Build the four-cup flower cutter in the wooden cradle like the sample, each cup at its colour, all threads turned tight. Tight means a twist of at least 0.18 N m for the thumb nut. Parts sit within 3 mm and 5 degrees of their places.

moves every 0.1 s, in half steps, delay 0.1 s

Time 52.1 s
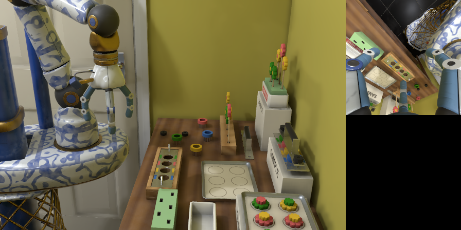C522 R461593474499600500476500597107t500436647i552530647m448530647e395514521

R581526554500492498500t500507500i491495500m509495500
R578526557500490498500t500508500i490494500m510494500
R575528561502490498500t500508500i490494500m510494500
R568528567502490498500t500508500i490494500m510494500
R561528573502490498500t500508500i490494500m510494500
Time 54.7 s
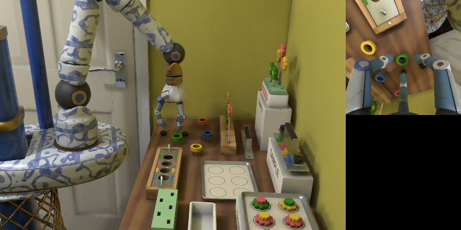C522 R502631552500600500450500587052t500465646i529517646m470517646e442514543

R511540512
R505540505
R500538502
R500532500
R500522500
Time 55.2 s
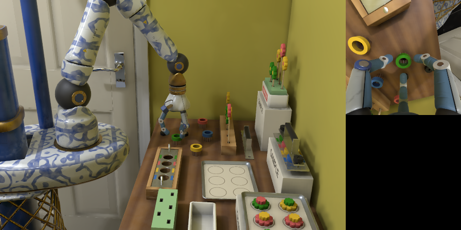C522 R505641555500600500450500586052t500465646i529517646m470517646e451517548

R500512500
hold
hold
R498500500t500502500i498499500m502499500
Rt500504500i496498500m504498500
Rt500504500
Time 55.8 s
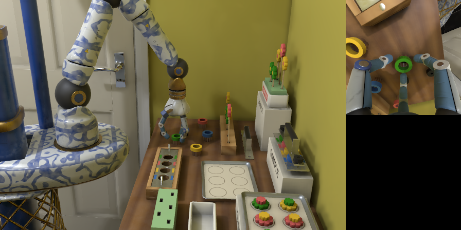C522 R505644555500600500450500586052t500466646i529517646m471517646e453519549

Rt500504500i496498500m504498500
Rt500504500i496498500m504498500
Rt500504500i496498500m504498500
Rt500504500i496498500m504498500
Rt500504500i496497500m504497500
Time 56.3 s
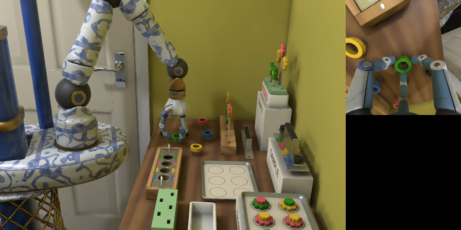C522 R505644555500600500450500586039t500472646i524514646m476514646e453518549

Rt500504500i496497500m504497500
Rt500501500i498498499m502498499
Rt500504498i494497497m506496497
Rt500508497i490494495m511494495
Ri489494495
Rt500508497i490495496
